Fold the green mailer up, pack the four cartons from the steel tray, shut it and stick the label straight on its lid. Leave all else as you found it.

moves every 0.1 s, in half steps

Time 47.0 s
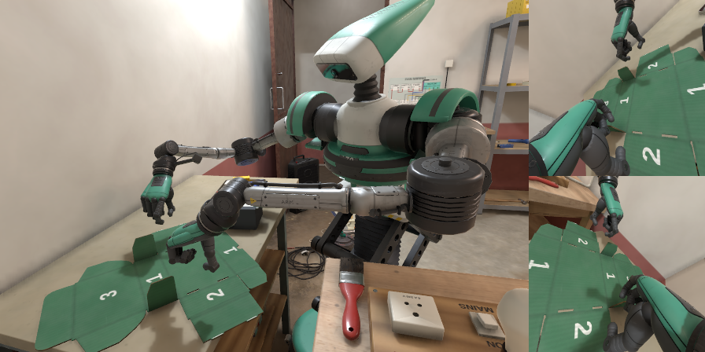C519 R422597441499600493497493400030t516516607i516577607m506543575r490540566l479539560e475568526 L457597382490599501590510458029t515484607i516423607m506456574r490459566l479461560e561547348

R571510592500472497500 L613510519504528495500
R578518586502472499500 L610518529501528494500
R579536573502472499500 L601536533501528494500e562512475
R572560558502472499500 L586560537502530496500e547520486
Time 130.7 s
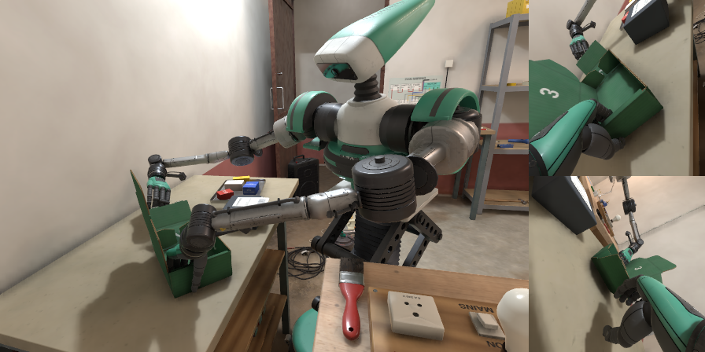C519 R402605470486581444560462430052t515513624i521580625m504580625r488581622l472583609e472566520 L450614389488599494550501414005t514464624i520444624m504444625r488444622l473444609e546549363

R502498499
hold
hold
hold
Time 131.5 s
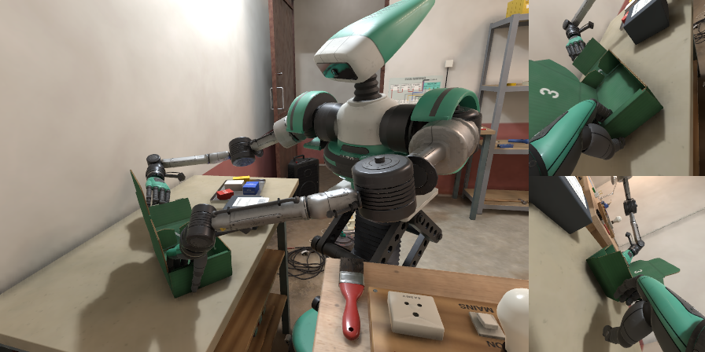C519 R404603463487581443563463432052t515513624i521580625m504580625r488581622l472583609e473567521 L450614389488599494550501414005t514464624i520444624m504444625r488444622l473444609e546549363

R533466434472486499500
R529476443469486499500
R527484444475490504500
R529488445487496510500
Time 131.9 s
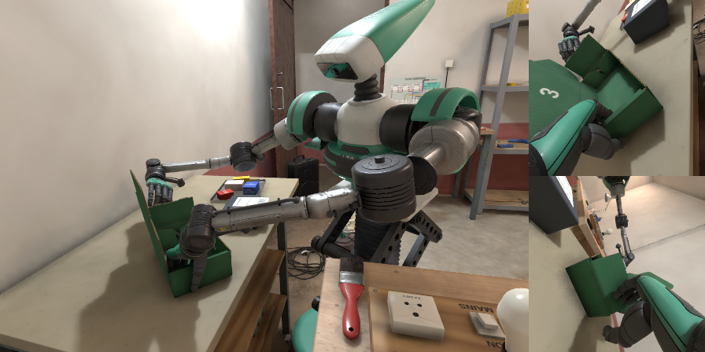C519 R412596448493568427569451447052t515513624i521580625m504580625r488581622l472583609e474572518 L450614389488599494550501414005t514464624i520444624m504444625r488444622l473444609e546549363

R531492446499502511500
R533498447506506508500e518512527
R529500455510510507500
R523502465513512507500
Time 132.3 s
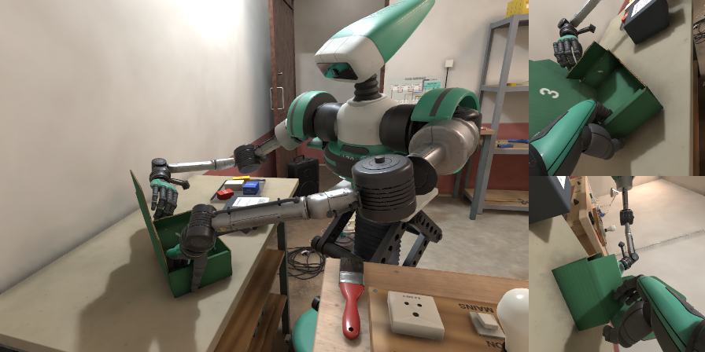C519 R418594438485569429570457443051t515513624i520578625m504580625r488581622l472583609e477574522 L450614389488599494550501414005t514464624i520444624m504444625r488444622l473444609e546549363

R523506470514512509500i501504501
R521512471514514509500
R519518475514512509500i501504501
R515522481517514509500t500498500i501505500m500502500r500502500l500502500
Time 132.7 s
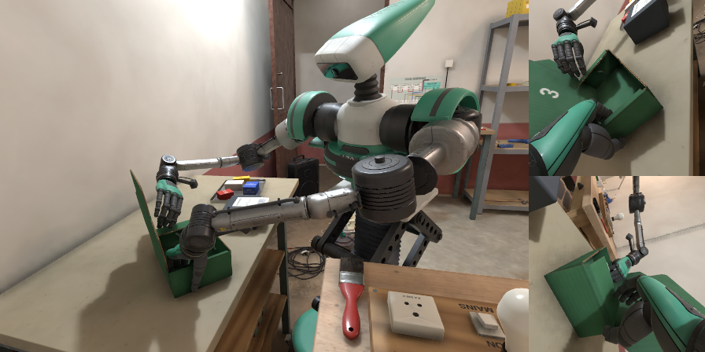C519 R422596433475575439567467433052t515513624i521580626m504580625r488581622l472583609e480574527 L450614389488599494550501414005t514464624i520444624m504444625r488444622l473444609e546549363

R511520489523518513500i501505500
R509520496528522517500t500501500i501502500m500500501r500499500l500499500
R507516500528522517500t500501500i501499500m500499500r500499500
R507516500527522515500t500503500i500499500m500497500r500497500
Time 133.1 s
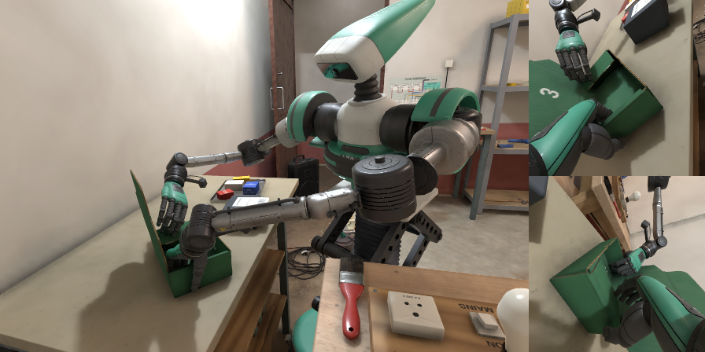C519 R423600432460581457559486420055t515513624i521584626m504581626r488581622l472583609e480570533 L450614389488599494550501414005t514464624i520444624m504444625r488444622l473444609e546549363

R508514497528524517500t500503500i500496500m500497500r500497500l500497500
R509514496529524518500i500496500 Lr500501500l500501500
R505510496521516514500i500495500
Ri500500499
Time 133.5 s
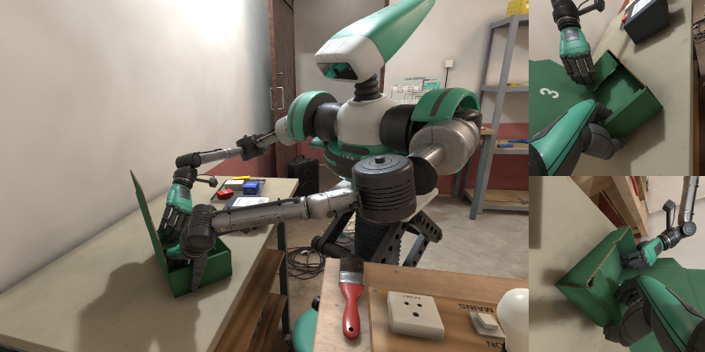C519 R425603432446581478547507412049t515515624i521581626m504578626r488579622l472580609e479566534 L450614389488599494550501414005t514464624i520444624m504444625r487444622l473444609e546549363

Rt500505500i500498500m500498500
Rt500511499i500496500m500497499
Rt500499500i500497500m500500499
R497504500503502500500t500498500i500494500m500495500r500494500l500495500
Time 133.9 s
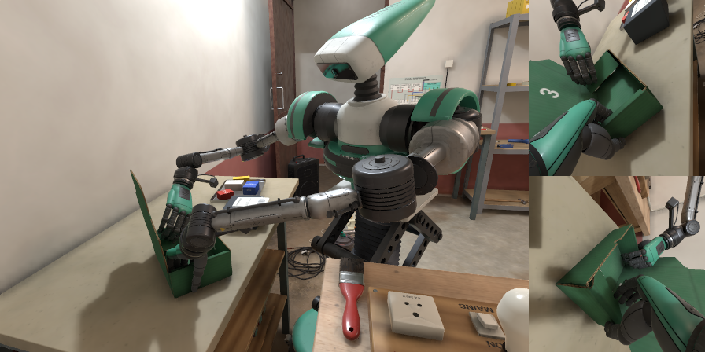C519 R425603433446581479546508412043t515520624i521580625m504576625r488578622l472580609e479566534 L450614389488599494550501414005t514464624i520444624m504444625r487444622l473444609e546549363

R497508502504504502500i500490500m500490500r500488500l500490500
R495512504505506504500i500488500m500489500r500487500l500489500
R495514504508506504500i500497500m500488500r500487500l501489500
R492514503507504502500t500508499i500496499m500500499r500499500l501498500
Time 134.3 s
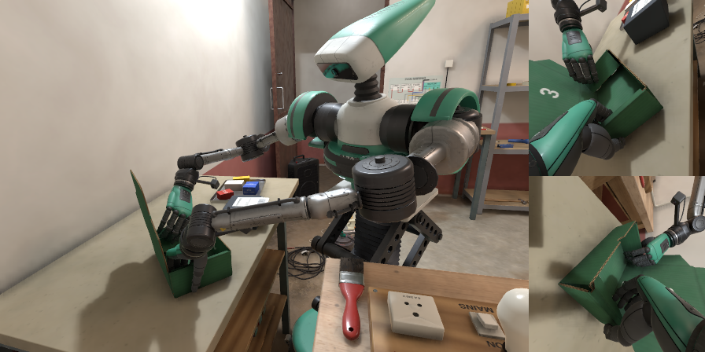C519 R424605433444581484543512411038t515516624i521573626m504565625r488564622l472568610e479567534 L450614389488599494550501414005t514464624i520444624m504444625r487444622l473444609e546549363

R492512503505504504500
R489514506
R491512504500500500500t500505500i500496500m500499501r500499500l500499500
R489510506498498497500l500497500
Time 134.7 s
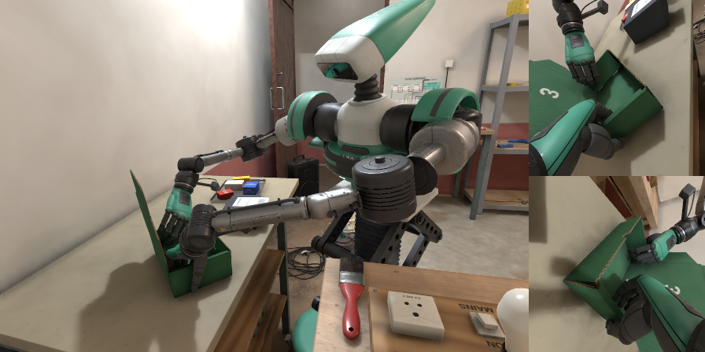C519 R423607434442580486542514410030t515524623i521572625m504567624r488566622l473569609e479567534 L450614389488599494550501414005t514464624i520444624m504444625r487444622l473444609e546549363

R491508504495496496500t500503500i500495500m500497501r500497500
R489508506492494496500t500503499i500495499m500496499r500496500l500496500
R488508507491490494500t500503499i500495499m500496499
R489506509484488499500t500503499i500495499m500496499r500497500l500497500
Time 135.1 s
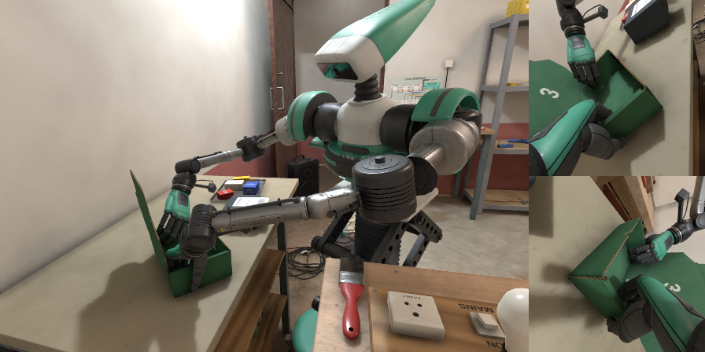C519 R422608435445581481545510411024t515528623i521568625m504565625r488562622l473565610e480568534 L450614389487599494550501414005t514464624i520444624m504444625r487444622l473444609e546549363

R492506506476488511500t500502500
R496506508473490521500t500502500
R498504507476494528500t500503500i500495499e526490538
R499502506479498531500t500503499m500496499
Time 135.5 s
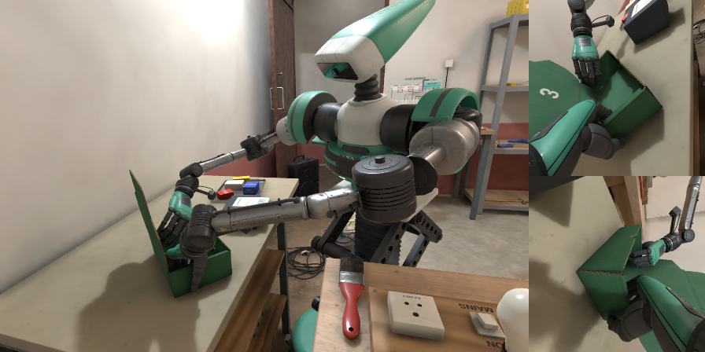C519 R421609435441572464552500414020t516531623i521568625m504564625r488561622l473562610e484567540 L450614389487599494550501414005t514464624i520444624m504444625r487444622l473444609e546549363

R501502504480500533500t500505499i499493499m500495499r500498499l500499500
R501502504485500527500t500506499i499492499m500494499l500498500
Rt501506498i499491498
Rt501508498i500490498m501493498r500498500l500498500
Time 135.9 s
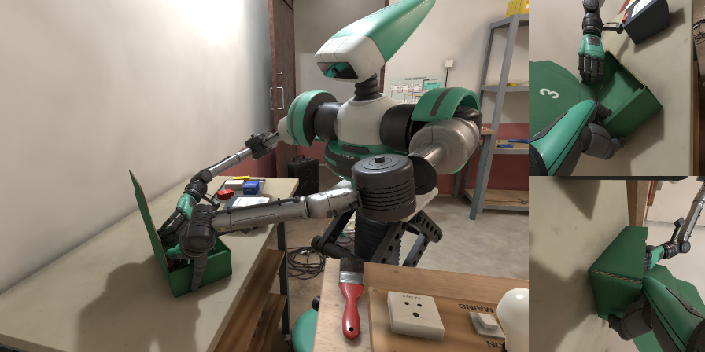C519 R421609435429555456552500415017t515533622i521567626m503563626r488559621l473561610e488567544 L450614389488599494550501414005t514464624i520444624m504444625r487444622l473444609e546549363

Rt501509497i500488497m501492497l500498500
Rt501510497
Rt501512497i499488497
Rt501513496
Rt501514496i499487497m500492497
Rt501514495i500486496r500497499
Rt501515495m500491497
Rt501516494i500485495m501491496
Rt501518493 Lt503486495r500503499l501501499
R494498502496502498500
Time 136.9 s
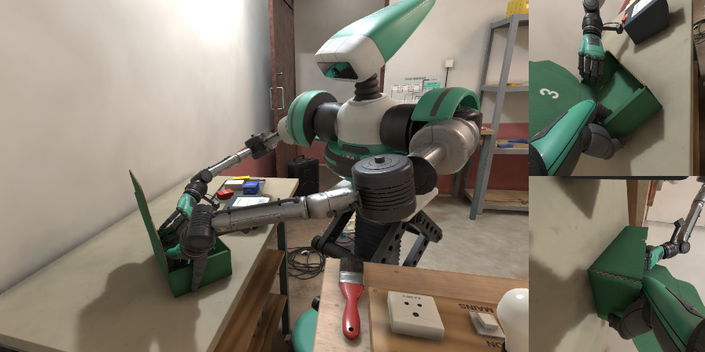C519 R421608435429555456552500415015t516534623i522566626m504562626r487557621l473559609e488567544 L450614389488599494550501414005t514464624i520444624m504444625r487444622l474445609e546549363

R492494503488500494500t501520492i499484495m500490496
R491492504485500494500 Ll499500500
R492492503489500496500t502523491i498481494m500487495r501497499
Rt503524490r501495498l500498500
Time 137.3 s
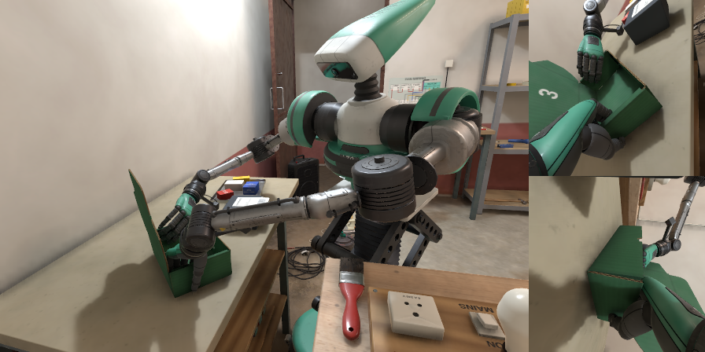C519 R421608435431554452552491415014t515535623i521565626m503562626r487559622l473559609e490571544 L450614389488599494550501413005t514464624i520444625m504444625r487445622l473445609e546549363

Rt503525489i499480493m501486494
Rt504526488m501486494
Rt504527488i499480493
Rt504528487m501486494
Rt504529486i498479492m501485493
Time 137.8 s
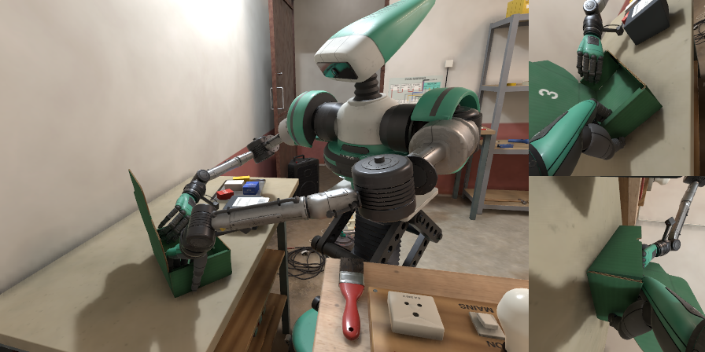C519 R421608435431554452553491415013t515535623i522564626m503561626r487558622l472557609e490571544 L450614389487599494550501413005t514464624i520444625m504444625r487445622l473444609e546549363

hold
R494496502501502502500t504531485i499478492
R494494499506502505500t503524490i499482494m501487494r500496499
R494492499514502509500t502517494i499486495m501489495r500497499
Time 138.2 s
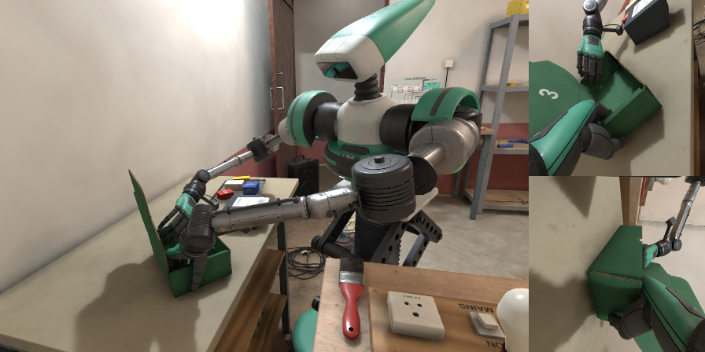C519 R421608435431555453552494415013t516535623i522564626m503561626r487558622l472557609e489570544 L450614389487599494550501413005t514464624i520444625m504444625r487445622l473444609e546549363

R494492499512500509500t501511497i498489497m501491496r500498499
Rt500507498i499491498m501492497
Rt499505499i499492498m501493498
Rt498503499i499493498m500494498r500501500
Rt498502499i499494498r500501501
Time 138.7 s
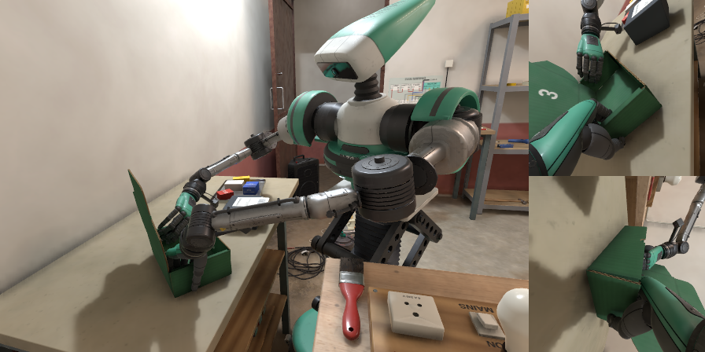C519 R421607435429555456553500415015t516533624i521565626m504561627r487557621l472557609e488567544 L450614389487599494550501413005t514464624i520443625m504444625r487445622l473444609e546549363

Rt498501500
Ri500495499
Rt500512497i500490498m501492497r500497499
R494498502t502526489i500483495m501489495r501495498 Lt501487496m501503499l501500500
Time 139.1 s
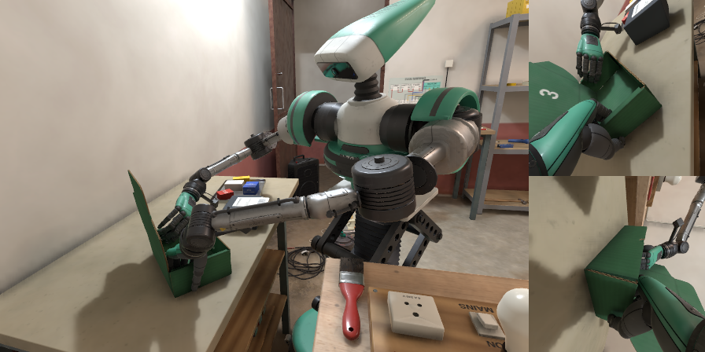C519 R420607435429555456553500415014t515534624i521564626m504560626r487556621l472557609e488567544 L450614389487599494550501413005t514464624i520443625m504444625r487444622l473444609e546549363

R494498502500502500500t505538479i499475490m501485493r501494498
Rm501485492 Ll499500500
Rt504537479i498473489m501483492l500498500
Ri497474489
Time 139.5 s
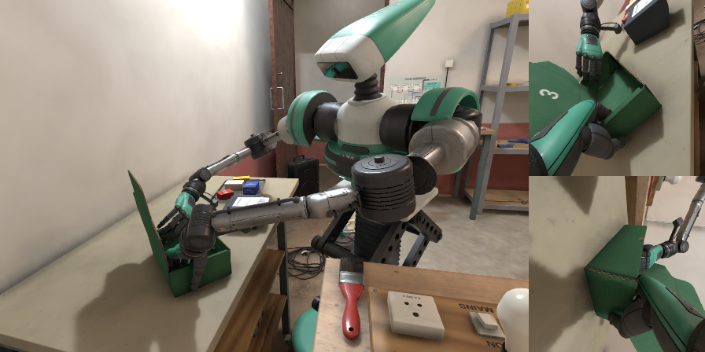C519 R420607435429555456553500415010t516536623i520562626m505559626r488556621l472556610e488567544 L450614390487599494550501413005t514464624i520443625m505444625r487444622l473444609e546549363

R496500501t504536480r500495498
hold
Ri499478491
hold
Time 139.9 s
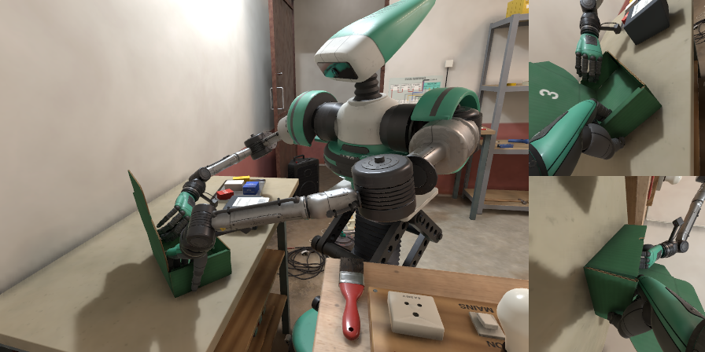C519 R420607435429554456553500415007t517536623i521560625m505558625r487555621l472555609e488567544 L450614390487599494550501413005t514464624i520443625m505444625r487444622l473444609e546549363

hold
hold
hold
hold
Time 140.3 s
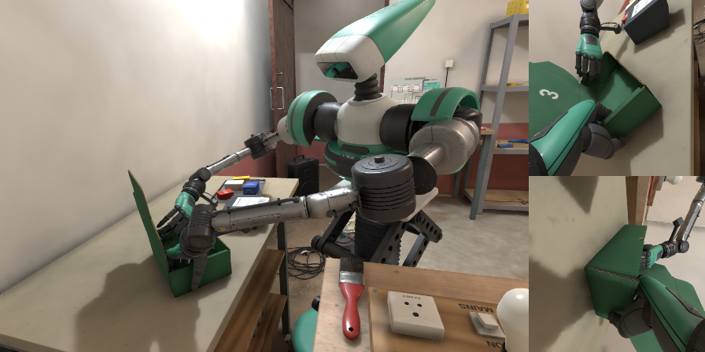C519 R420607435428554456553500415006t517537623i520558625m505557625r487555621l472555609e488567544 L450614390487599494550501413005t514464624i520443625m505444625r487444622l473444609e546549363

hold
hold
hold
hold
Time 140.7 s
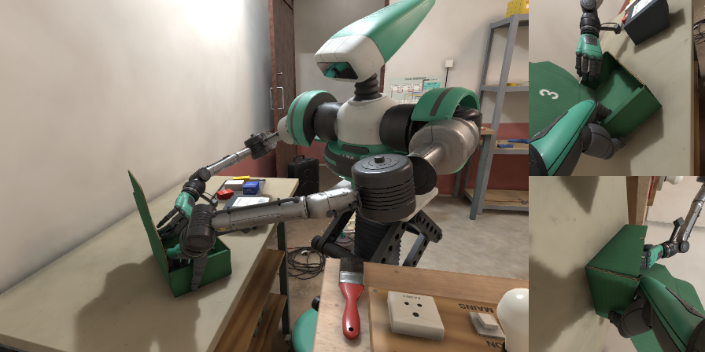C519 R420607436428554456553500415003t517538622i520556624m505556625r487556621l472555609e487567544 L450614390487599494550501413005t514464624i520443625m505444625r487444622l473444609e546549363

Rt502534481i500485493r501493497
hold
R498500501492500493500
R498500501483500488500
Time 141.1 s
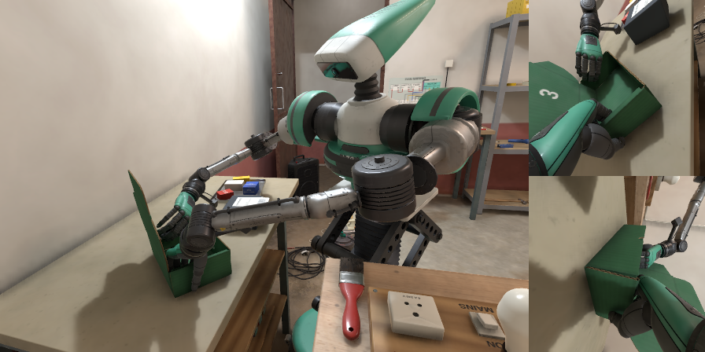C519 R420607436430555454553497415003t516538622i521556624m505556625r487557621l472555609e488568544 L450614390487599494550501413005t514464624i520443625m505444625r487444622l473444609e546549363

R498500501481502489500
hold
Lm500503498l501500500
hold
Ri499487494r502491496 Ll499500500
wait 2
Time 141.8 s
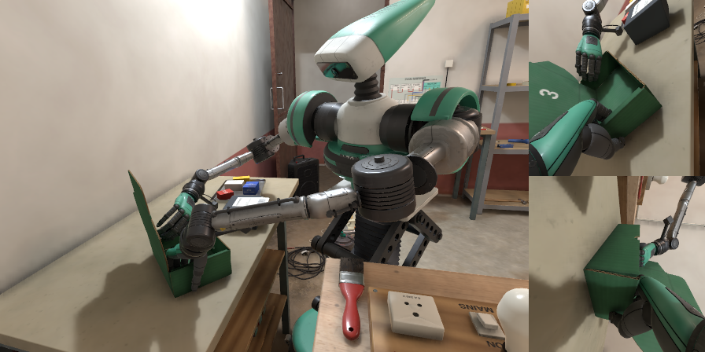C519 R420607436431554451552490415003t515538622i521556624m505557625r487558621l472555609e490571543 L450614390488599494550501413005t514464624i520443625m505444624r487444622l473444609e546549363

R497514500504500502500t503532483i499488495m499487493r501492497
R496528498509498506500t501525488i499493497m499489494r501493497
R496540498512498506500t501520491i500495498m500491495r501494498e490498493
R496548498514500505500t502516494i500496499m501492497e491500492
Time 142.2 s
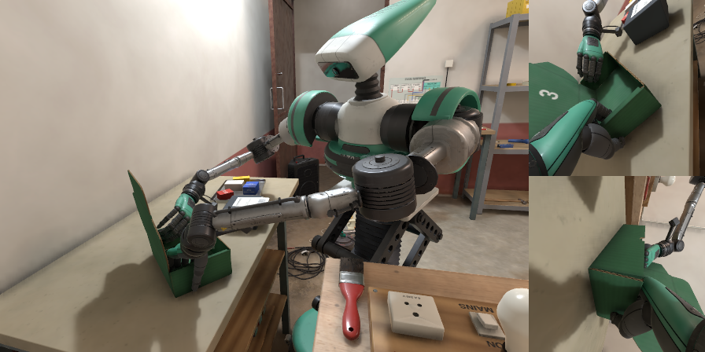C519 R420608436430553452553495416004t513538622i521557624m503557625r488558621l472555609e489571543 L450614390487599494550501413005t514463624i520443625m505443625r487444622l473444609e546549363

R496546498t505513495i500492497m501493497r500498499e494506492
Rt505511497i499493498m501493498
Rt506511497i499494498 Li500507498m500504499r501504498
Rt506510497m501494498r500499500
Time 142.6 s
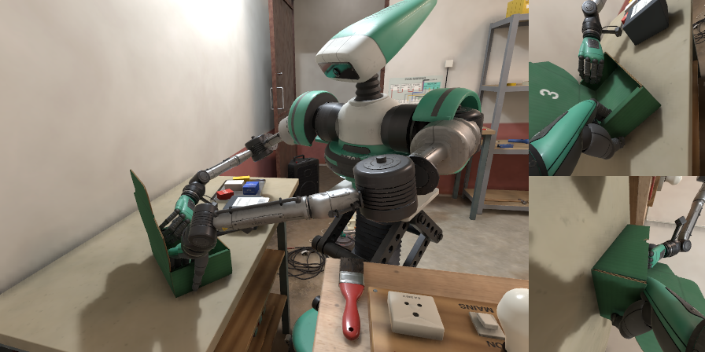C519 R420610435430555455553499415005t511537622i520557624m504557625r488558621l472555609e487569543 L450614390487599494550501413005t514463624i520443625m505443625r487444622l473444609e546550363

Rt505510497i500495498
Rt505509497i500496498
hold
R496526501t502505499i500498499m500497499
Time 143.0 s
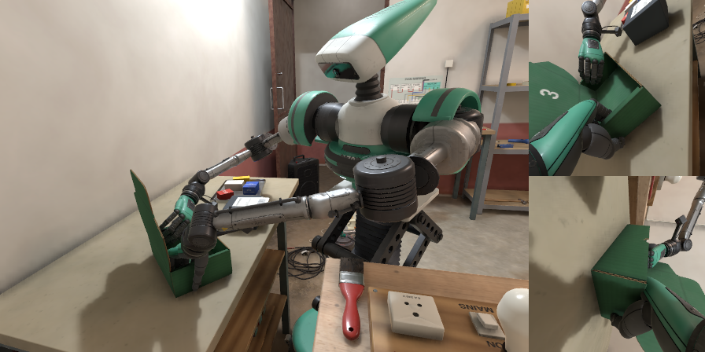C519 R420610435430556456553499415005t512537622i520557624m504557625r488558621l472555609e487569542 L450614390487599494550501413005t514463624i520443625m504444625r487445622l473444609e546550363

R495510504t499500500i500500501m500499500r500500499
R494494505t500499500i500501500m500501500r500501500l500501500 Lr500503499
R492478506t500498500i500501500m500501500r500502500l500502500
R492474506t500497500i500501499m500501499r500502500l500503500
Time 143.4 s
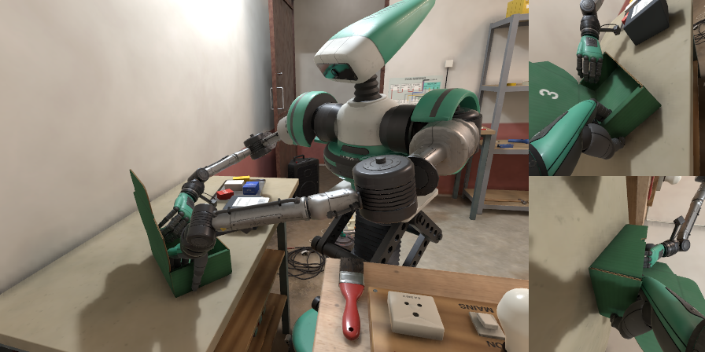C519 R419607436430556456553500415011t511535623i520561625m504562627r487562622l472556609e487567544 L450614390487599494550501413005t514464624i520443625m504444625r487445622l474445609e546549362

R495482504t500497500i500501500m500501499r500502500l500504500
Rt501491501i500506500m500508498r500506499l500508500
Rt502492502i500507500m500508498r500507499l500513500 Ll497499501
Rt503493501i500508499
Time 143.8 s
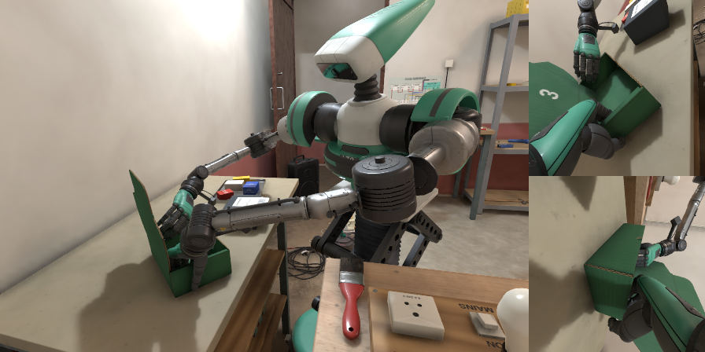C519 R419606437429554455553500415027t513527624i521568625m504570625r487569621l472567610e487566544 L450614390487599494550501413005t514464624i520444625m504444625r487445622l473444609e546549363

Ri500503500m500501500r500502500
Ri501500500 Ll498502500
hold
R500502500l500501500
Ri500499500
R500494500 L501512494
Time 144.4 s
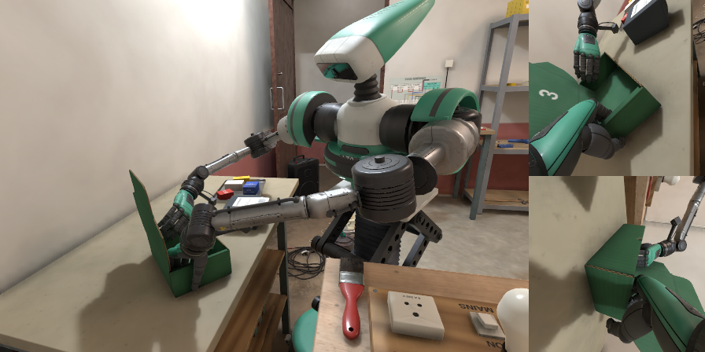C519 R419606437429554455553500415029t514525624i521569625m504569625r487570621l472571609e487566544 L450614390487599494550501413005t514464624i520444625m504444625r487445622l474445609e546549363

R507460502 L500508497
R510426507 L500504500
R508416517502502493500 L500502500t502486495l496500500
R499430526502506483500e493422520
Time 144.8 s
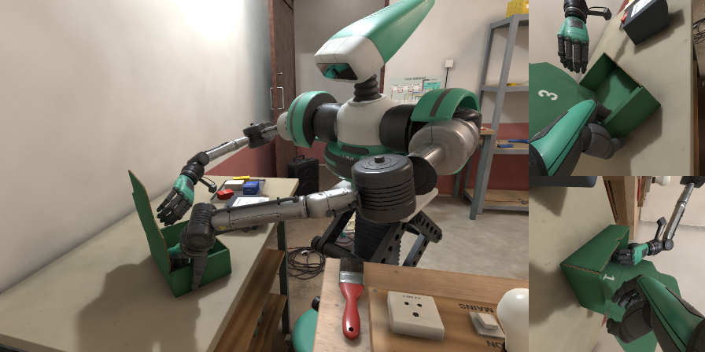C519 R420593439430557456552499415029t514525624i521569625m504569625r487570621l472572609e486557548 L450614390488599493550500413005t514464624i520444625m504444625r487445622l473446609e546549363

R491446537504516462500
R485458547506526445500
R483472553506530435500
R482486559506532432500
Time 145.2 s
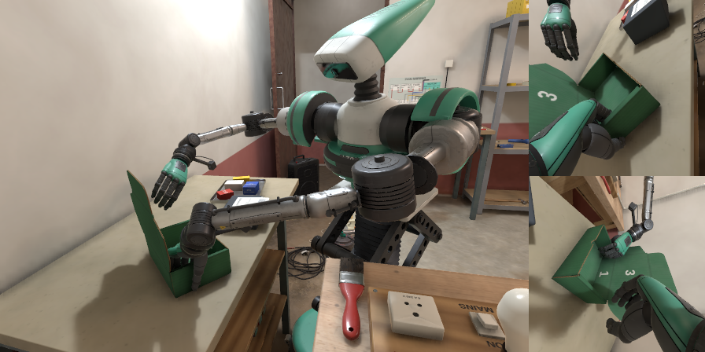C519 R418586449450581469534486407029t514525624i521569625m504569625r487570621l472572609e485545550 L450614390488599493550500414005t514464624i520444625m504444625r487446622l474446609e546549363

R480496563508532431500
R480498563508530431500
R480500563506530432500
R481502557507530437500
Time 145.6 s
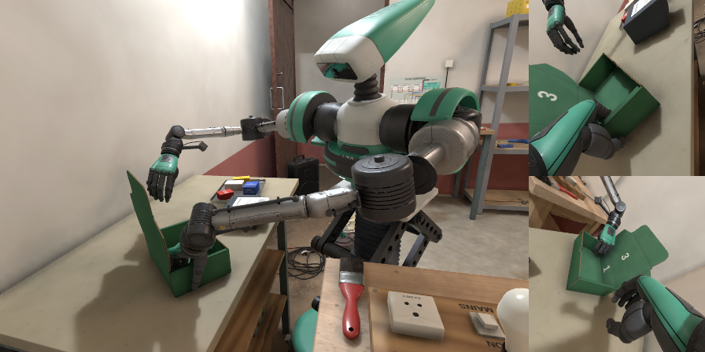C519 R416586461483596479509480402029t514525624i521569625m504569625r487570621l472572609e483549547 L450614390488599493550500414005t514464624i520444625m504444625r487446622l473446609e546549363

R486502538506520458500
hold
hold
R502500499
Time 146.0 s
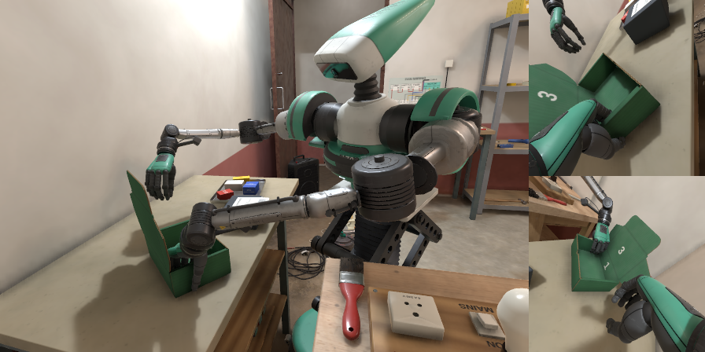C519 R415586466500598482497482402029t514525624i521569625m504569625r487570621l472572609e481552544 L450614390488599493550500414005t514464624i520444625m504444625r487446622l473446609e546549363

R500500500500500500500
Ll495499500
R500500500
hold
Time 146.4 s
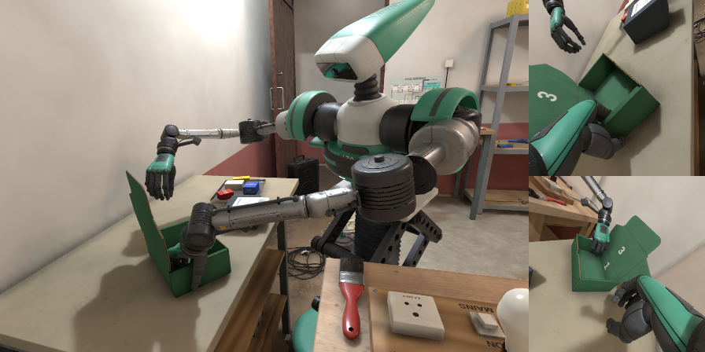C519 R415586466500598482497482402029t514525624i521569625m504569625r487570621l472572609e481552544 L450614390488599493550500414005t514464624i520444625m504444625r487446622l473446609e546549363

L502502496 B500500498
L504502492 B500500497
L507502490499498498500 B500500495
L507502487499496498500 B500500493
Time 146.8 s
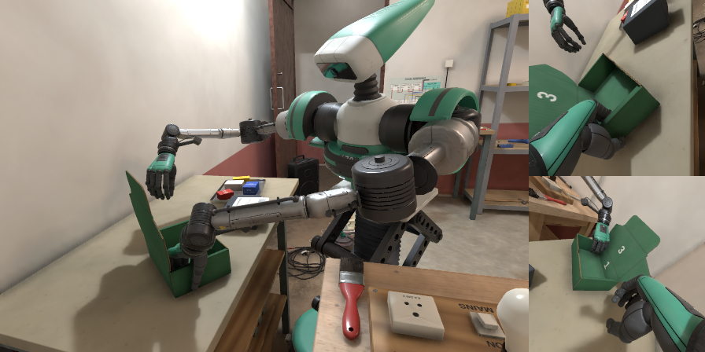C519 R415586467500598482496482402029t514525624i521569625m504569625r487570621l472572609e482552545 L450614390488599493550500413005t514464624i520444625m504444625r487446622l473446609e546549362

L509502483500496500500 B500500491
L511502479500496500500 B500500490
L513502477499494498500 B500500488
L515502473499494498500 B500500486
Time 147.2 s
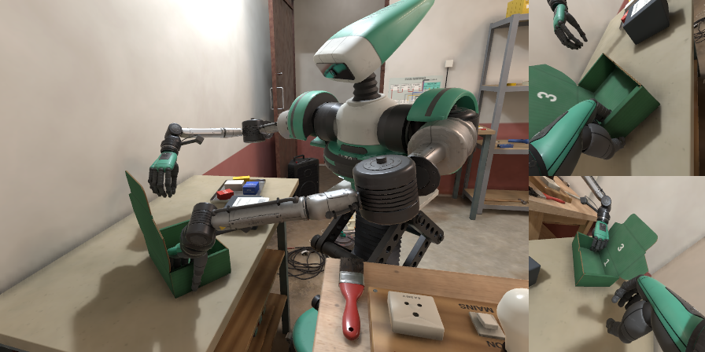C519 R415586472499598482493482402029t514525624i521569625m504569625r487570621l472572609e484552548 L450614390488599493550500414005t514464624i520444625m504444625r487446622l473446609e546549360

L515502471499494498500 B500500484
L518502468502492499500 B500500484
L519502465502492499500 B500500482
L522502463499492498500 B500500481
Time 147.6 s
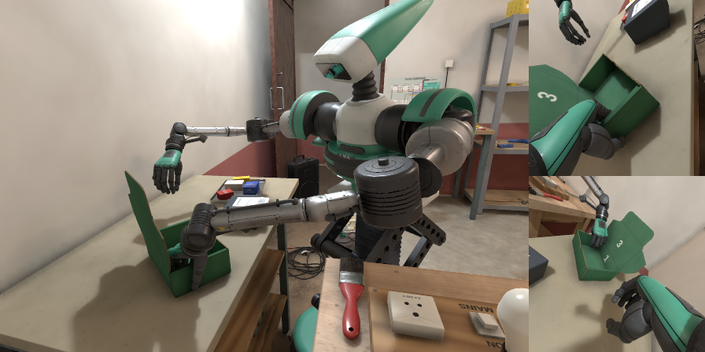C519 R416586480498598482489482402029t514525624i521569625m504569625r487570621l472572609e488552552 L450614390487599493550501414005t514464624i520444625m504444625r487446622l473446609e545549357

L522504460499492498500e525490473 B500500479
L524504459499490498500t501487496m500503498r500501500l494498501 B500500478
L524504456499490498500 B500500477
L524504456499490498500 B500500477
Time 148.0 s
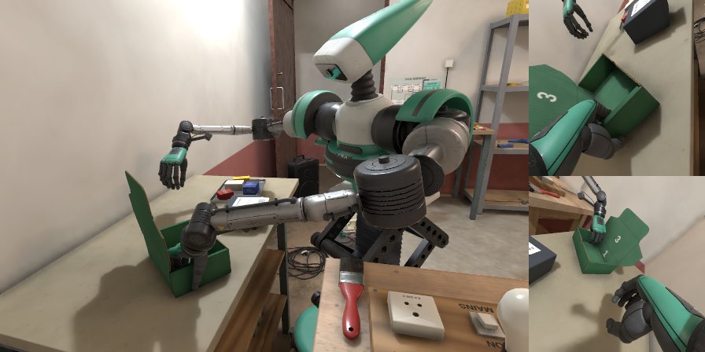C519 R417586489497598482483482403029t514525624i521569625m504569625r487570621l472572609e494552558 L450614390487599493550500414005t514464624i520444625m504444624r487446622l473446609e544547353

L525504453500490497500 B500500476
L526504452500490497500 B500500475
L528504451500490497500 B500500474
L528504451499488498500e535490470 B500500474
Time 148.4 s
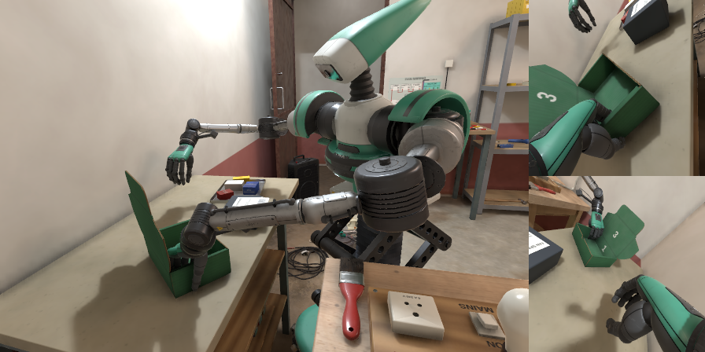C519 R420586502496598483476482405029t514525624i521569625m504569625r487570621l472572609e500552563 L450614390488599493550500414005t514464624i520444625m504444624r487446622l473445609e543546350

L528504448499488498500e535488470 B500500474
L528504448500490497500e535490473 B500500474
L528504448500490497500 B500500473
L530504450500488497500 B500500473
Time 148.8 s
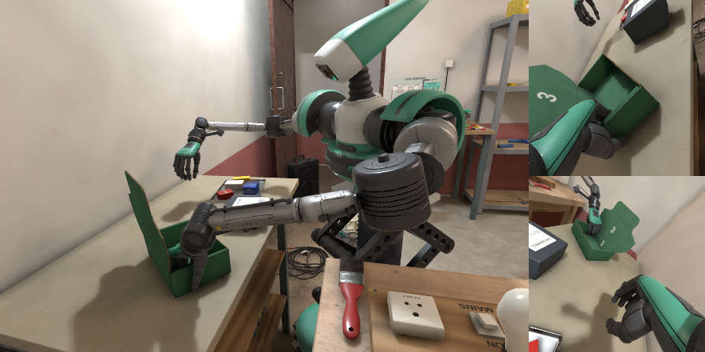C519 R423586514495598483469482407029t514525624i521569625m504569625r487570621l472572609e508552569 L450614390488599493550500413005t514464624i520444625m504444624r487446622l473445609e542544347

L528504451499488498500 B500500474
L528504451499490498500 B500500474
L528504451500490497500 B500500475
L526504452500490497500 B500500475
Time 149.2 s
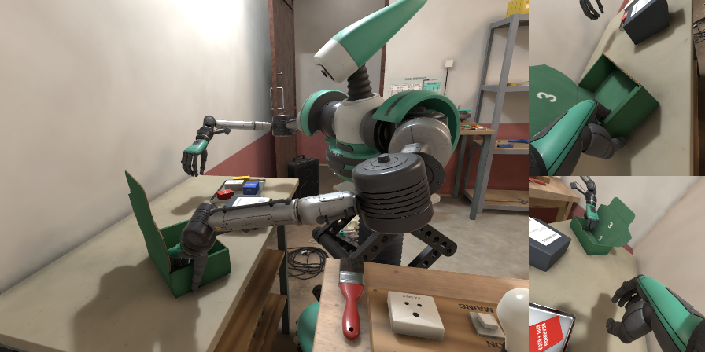C519 R427586525493598483462482409029t514525624i521569625m504569625r487570621l472572609e516552574 L450614390488599493550500414005t514464624i520444625m504444624r487446622l473445609e541544344

L526504455500490497500 B500500476
L526504455499490498500e536490478 B500500476
L523504457499490498500m500502499r501502499l496499500e533490480 B500500478
L522504460500490497500e529492483 B500500479
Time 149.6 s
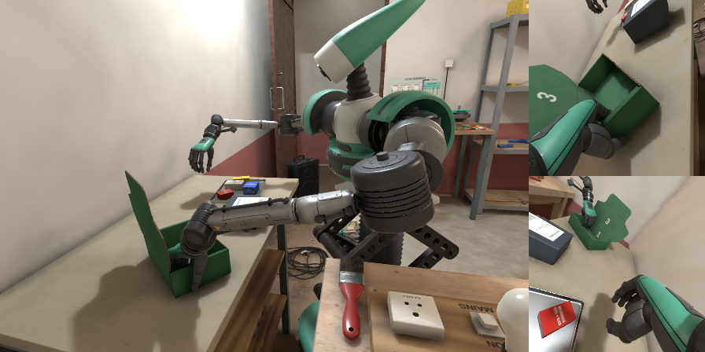C519 R432586535492598484456482412029t514525624i521569625m504569625r487570621l472572609e524552578 L450614390487599493550500414005t514464624i520444625m504444624r487446622l473446609e540543342

L521504461500492497500 B500500480
L520504464500492497500 B500500481
L519504465499492498500 B500500482
L517504469499494498500 B500500484
